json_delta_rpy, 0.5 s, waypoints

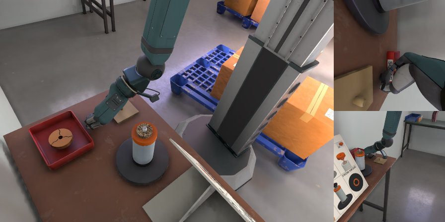R 670 -75 821, 38 -52 -76, 82 57 2, 22, tips 15 19 124, 15 69 125, 7 43 74. Camera 749 328 1329, -43 -49 -76, -83 55 12

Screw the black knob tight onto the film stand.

{"arm": {"position": {"x": 0.2, "y": 0.5, "z": 13.9}, "grip": 0.06, "thumb": {"thumb_x": 1.5, "thumb_y": 15.6, "thumb_z": -3.0}, "index": {"index_x": 2.0, "index_y": -14.0, "index_z": -3.5}, "middle": {"middle_x": 0.0, "middle_y": 0.0, "middle_z": -5.2}}}
